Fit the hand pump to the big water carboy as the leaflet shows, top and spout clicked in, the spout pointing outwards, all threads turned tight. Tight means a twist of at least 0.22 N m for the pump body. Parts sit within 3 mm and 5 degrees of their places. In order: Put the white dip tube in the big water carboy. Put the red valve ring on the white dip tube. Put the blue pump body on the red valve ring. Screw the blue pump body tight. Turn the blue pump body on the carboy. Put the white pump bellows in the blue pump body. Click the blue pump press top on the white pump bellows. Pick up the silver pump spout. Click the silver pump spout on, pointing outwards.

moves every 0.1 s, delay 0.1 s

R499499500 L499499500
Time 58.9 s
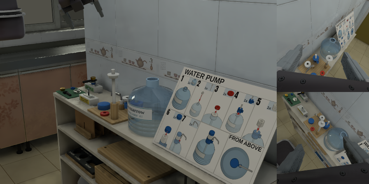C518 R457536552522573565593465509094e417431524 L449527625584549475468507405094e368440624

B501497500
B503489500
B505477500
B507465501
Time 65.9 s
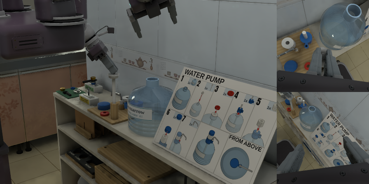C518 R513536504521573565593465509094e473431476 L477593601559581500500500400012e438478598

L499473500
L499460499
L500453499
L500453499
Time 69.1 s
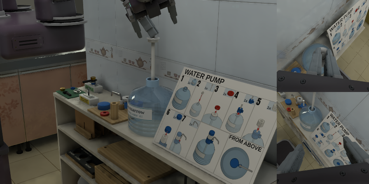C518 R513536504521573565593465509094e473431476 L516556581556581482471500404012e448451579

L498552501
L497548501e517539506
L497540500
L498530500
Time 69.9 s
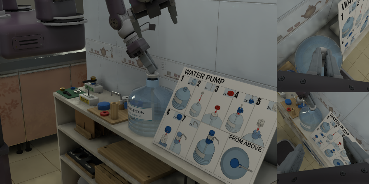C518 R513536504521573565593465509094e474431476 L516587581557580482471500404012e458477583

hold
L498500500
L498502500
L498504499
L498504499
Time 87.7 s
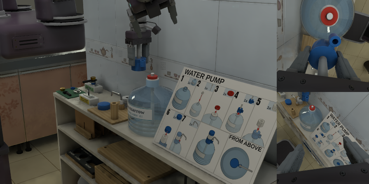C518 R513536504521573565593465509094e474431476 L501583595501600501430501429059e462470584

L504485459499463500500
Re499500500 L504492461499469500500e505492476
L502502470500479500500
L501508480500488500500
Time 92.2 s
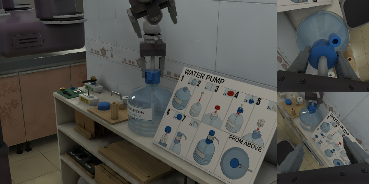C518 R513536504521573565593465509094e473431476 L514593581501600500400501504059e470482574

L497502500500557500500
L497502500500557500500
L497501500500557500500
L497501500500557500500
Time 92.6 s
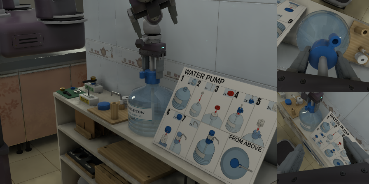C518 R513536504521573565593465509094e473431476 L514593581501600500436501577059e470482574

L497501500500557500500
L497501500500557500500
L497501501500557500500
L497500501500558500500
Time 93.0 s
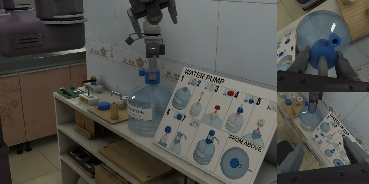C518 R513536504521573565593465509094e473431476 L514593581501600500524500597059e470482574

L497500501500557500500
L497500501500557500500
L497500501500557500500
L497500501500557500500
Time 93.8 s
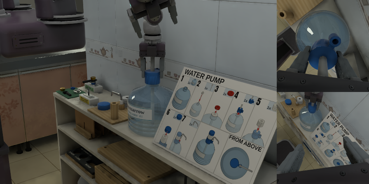C518 R513536504521573565593465509094e473431476 L514593581501600500598499478059e470482574

L498500501500556500500
L498500501500545500500
L498500501500533500500
L498500501500519500500
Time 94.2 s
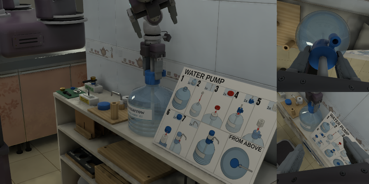C518 R513536504521573565593465509094e473431476 L514593581501600500555500417059e470482574

hold
hold
hold
L498500501500500500511
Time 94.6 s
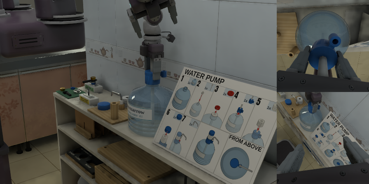C518 R513536504521573565593465509094e473431476 L514593581501600500541500409059e470482574

L498498500500498500500
L498490500500488500500
L499481500500476500500
L499479500500463500500
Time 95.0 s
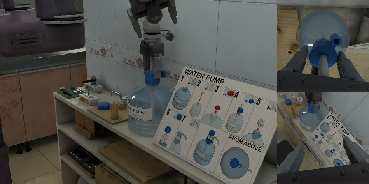C518 R513536504521573565593465509094e473431476 L514590581501600500556500417070e469479574

L499483500500454500500
L499490500500451500500
L498496500500451500500
L498499500500449500500
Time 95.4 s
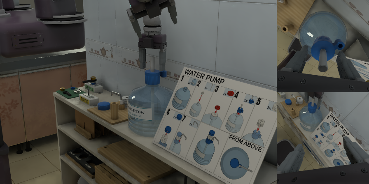C518 R513536504521573565593465509094e473431476 L514585581501600500596499472070e468476573

L499499501500448500500
L499499501500448500500
L498499500500447500500
L498499500500447500500
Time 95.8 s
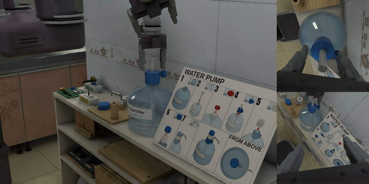C518 R513536504521573565593465509094e473431476 L514585581501600500589499545070e468476573

L498499500500447500500
L499499500500447500500
L499499500500447500500
L499499500500447500500
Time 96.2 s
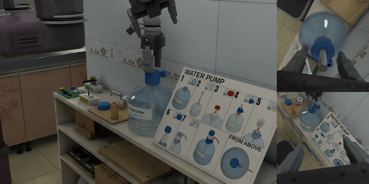C518 R513536504521573565593465509094e473431476 L514585581501600500531499595070e468476573

L498499500500447500500
L498499501500447499500
L498499501500448499500
L498499500499447500500
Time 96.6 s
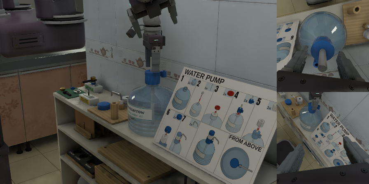C518 R513536504521573565593465509094e473431476 L514585581501600500465500594070e468476573

L499499500499447500500
L499499500500447500500
L498499500500447500500
L498499500500447500500
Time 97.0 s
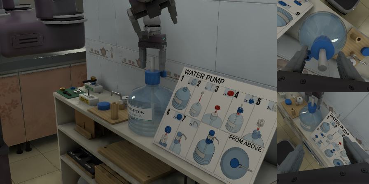C518 R513536504521573565593465509094e473431476 L514585581501600500409501542070e468476573

L498499501500448500500
L499499501500447500500
L499499500500447499500
L499499500500449499500
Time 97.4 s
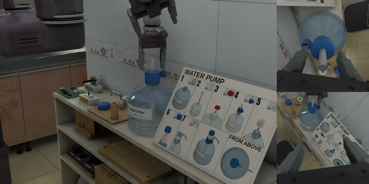C518 R513536504521573565593465509094e473431476 L514585581501600500409501458070e468476573

L498500500500451500500
L498508501500450500500
L499517500500450500500
L499519500500457500500
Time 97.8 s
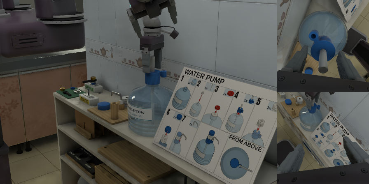C518 R513536504521573565593465509094e473431476 L514588581501600500452501412070e468477573

L499515500500468500500
L498508500500482499500
L498502500500494499482
hold
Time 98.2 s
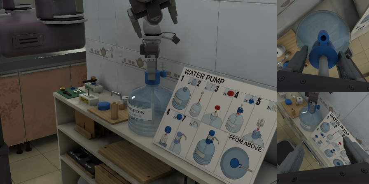C518 R513536504521573565593465509094e473431476 L514593581501600500490500401064e469482574

L498499501
hold
hold
L498499501500500500490
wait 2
L498499501500513500500
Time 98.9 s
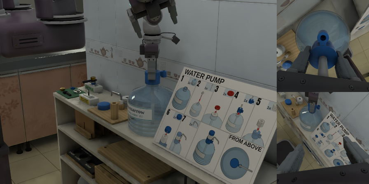C518 R513536504521573565593465509094e473431476 L514593581501600500490500401058e469482574

L498499501500527500500
L498500501500541500500
L498500501501551500500
L498500501501556500500
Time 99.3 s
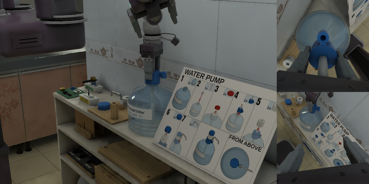C518 R513536504521573565593465509094e473431476 L514593581501600500449501414058e469483574

L498500501500557500500
L498500501500557500500
L498500501500557500500
L498500500500556500500
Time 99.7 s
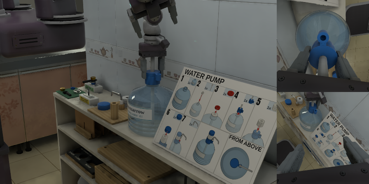C518 R513536504521573565593465509094e473431476 L514593581501600500402501480058e469483574

L497500500500556499500
L497500500500556499500
L497500500500556499500
L497500500500556499500
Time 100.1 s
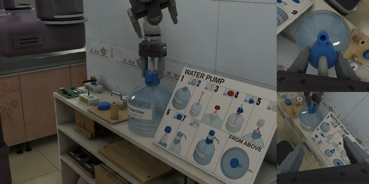C518 R514536504521573565593465509094e473431476 L514594581501600500424501565058e469483574

L497500500500557500500
Re500500500 L497500501500557500500e503499501
L497501501500556500500
L497501501500556500500
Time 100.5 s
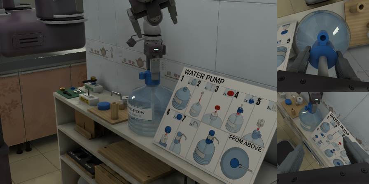C518 R513536504521573565593465509094e473431476 L514594581501600500497500600058e470483574

L497501501500556500500
L497501501500556500500
L497501501500556500500
L497501501500556500500
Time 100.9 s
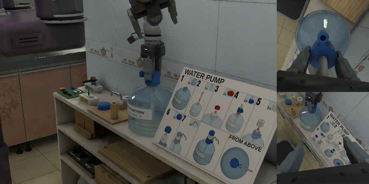C518 R513536504521573565593465509094e473431476 L514594581501600500563499578058e470483574

L497501502500557500500
L497501502500557500500
L497501502500556500500
L497501502500556500500
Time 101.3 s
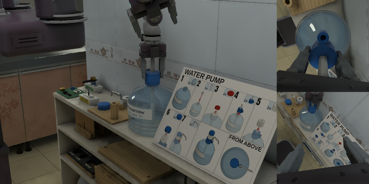C518 R513536504521573565593465509094e473431476 L514594581501600500600499496058e470483574

L497501502500556500500
L497501502500556500500
L498501502500554500500
L498501502500545500500
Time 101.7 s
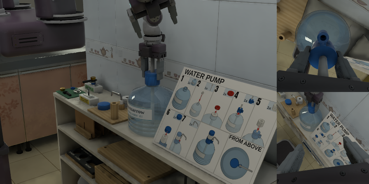C518 R513536504521573565593465509094e473431476 L514594581501600500567499425058e470483574

L498501502500533500500
L498501502500518500500
hold
hold
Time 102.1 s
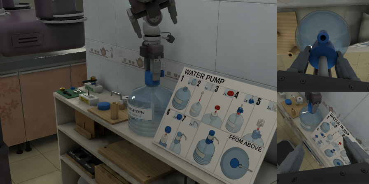C518 R513536504521573565593465509094e473431476 L514594581501600500541499409058e470483574

L499499501
hold
hold
hold
L499499500500500500500
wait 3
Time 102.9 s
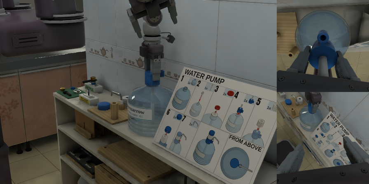C518 R513536504521573565593465509094e473431476 L514594581501600500540500409058e470483574

L499499500500500500512
hold
L498500501
hold
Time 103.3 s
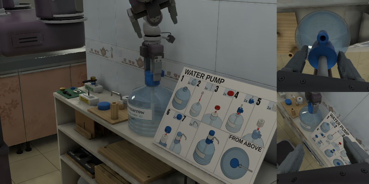C518 R513536504521573565593465509094e473431476 L514594581501600500540500409070e470483574

hold
L498494500500493500500
L498486500500481500500
L499482500500468500500
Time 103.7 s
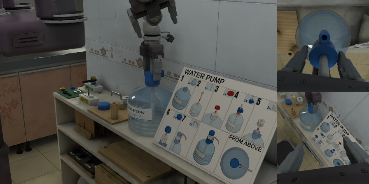C518 R513536504521573565593465509094e473431476 L514592581501600500551499414070e469481574

L499484500500456500500
L499489501500451500500
L498495501500452500500
L499498500500453500500
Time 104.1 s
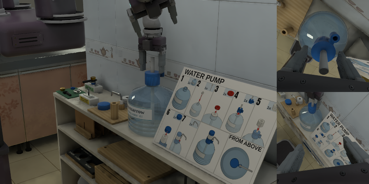C518 R513536504521573565593465509094e473431476 L514587581501600500590499456070e468478574

L499499500500451500500
L499499500500450500500
L498499500500450500500
L498499500500450500500
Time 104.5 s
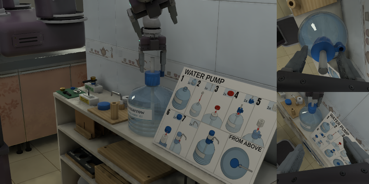C518 R513536504521573565593465509094e473431476 L514587581501600500597499526070e468478573

L498499500500450500500
L499499500500450500500
L499499500499450500500
L498500500499451500500
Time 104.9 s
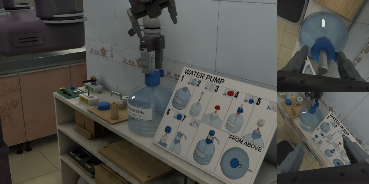C518 R513536504521573565593465509094e473431476 L514587581501600500547500588070e468478573

L498499501500453500500
L498504501500452500500
L499512500500450500500
L499516500500454500500
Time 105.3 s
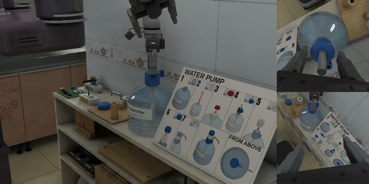C518 R513536504521573565593465509094e473431476 L513589581501600500488500599070e468478574

L499514500500463499500
L498509500500477499500
L498503500500490500482
hold
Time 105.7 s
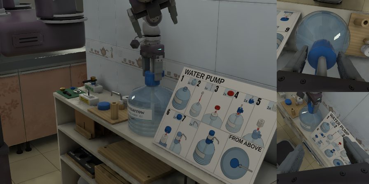C518 R513536504521573565593465509094e473431476 L514594581501600500444501583064e469483574

L499499500
hold
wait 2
L498499501500510500490
L498499501500520500500
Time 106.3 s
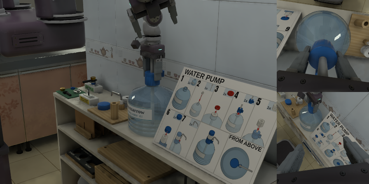C518 R513536504521573565593465509094e473431476 L514594581501600500445501584059e469483574

L498499501500531500500
L498499501500539500500
L498500501500542500500
L498500501500541500500
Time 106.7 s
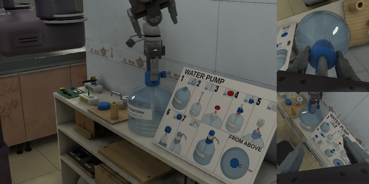C518 R513536504521573565593465509094e473431476 L514594581501600500489500599059e469483574

L498500501500538500500
L498500501500533500500
L498500501500528500500
L498500500500523500500
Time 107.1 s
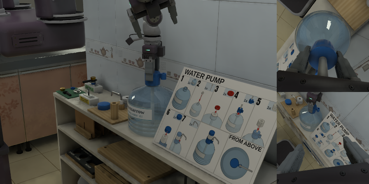C518 R513536504521573565593465509094e473431476 L514594581501600500539499592059e469484574

L498500500500519500500
L498500500500516500500
L498500500500514500500
L498500500500512500500
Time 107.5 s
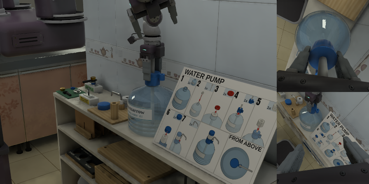C518 R513536504521573565593465509094e473431476 L514594581501600500562499578059e469484574

L498500500500512500500
L498500500500512500500
L498500500500513500500
L498500500500512500500
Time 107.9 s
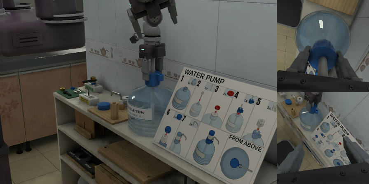C518 R513536504521573565593465509094e473431476 L514594581501600500575499567059e469484574

L498500500500509500500
L498500500500507500500
L498500500500506500500
L498500500500505500500
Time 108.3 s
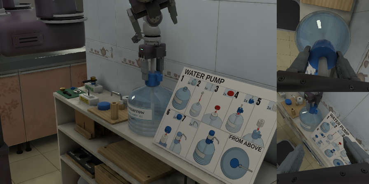C518 R513536504521573565593465509094e473431476 L514594581501600500582499557059e469484574

L499499500500500500500
hold
hold
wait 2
L498499500500499500513
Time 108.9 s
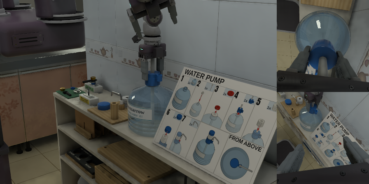C518 R513536504521573565593465509094e473431476 L514594581501600500583499556059e469484574

hold
hold
hold
L498489502
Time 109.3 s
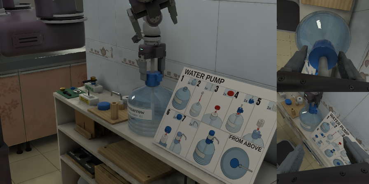C518 R513536504521573565593465509094e473431476 L514594581501600500583499556072e469484574

L496479504
L492478508
L487484513
L481493520500500501500
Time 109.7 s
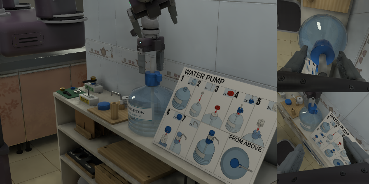C518 R513536504521573565593465509094e473431476 L511587584501600500582499557072e467476576

L477501525500498501500
L475508529500488501500
L475512529500476500500
L478513526500464500500
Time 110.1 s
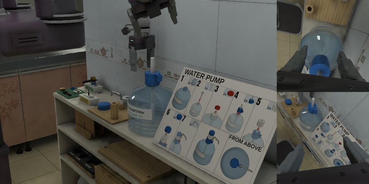C518 R513536504521573565593465509094e473431476 L503589594500600500575500566072e464475581

L481513522501456500500
L484511518501452501500
L486511516501451500500
L487511515501451500500
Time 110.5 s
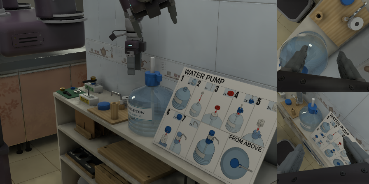C518 R513536504521573565593465509094e473431476 L496594603500600500521500598072e462478588

L488511514501451500500
L489510514500451500500
L489510514500451500500
L490510513501451500500
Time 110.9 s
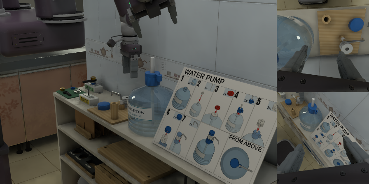C518 R513536504521573565593465509094e473431476 L491600610500600500443500582072e460482595

L491510512501451500495
L491510512501451500500
L490510512500451500500
L491510513500451500500
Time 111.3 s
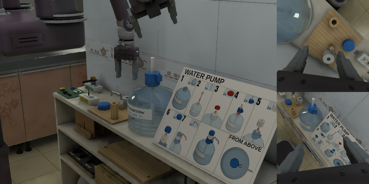C518 R513536504521573565593465509094e473431476 L487605615500600500403500525067e459486599

L491510513501451500500
L492510513501451500500
L492510512500451500500
L493511512498451499500
